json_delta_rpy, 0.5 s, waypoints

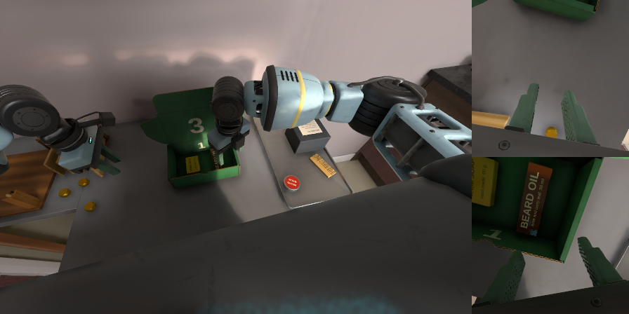R 469 -78 907, 3 1 -100, 47 -88 0, 65. L 485 241 945, 5 -15 -99, -100 -2 -5, 29. Base. Head -14 56. Camera 156 -18 1355, 55 -14 -83, -25 -97 0

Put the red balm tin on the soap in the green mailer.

{"right": {"position": {"x": -80.1, "y": -152.8, "z": -15.3}, "rotation": {"roll": -0.4, "pitch": 1.2, "yaw": 34.8}, "grip": 0.63}, "left": {"position": {"x": 0.0, "y": -0.2, "z": 0.6}}}
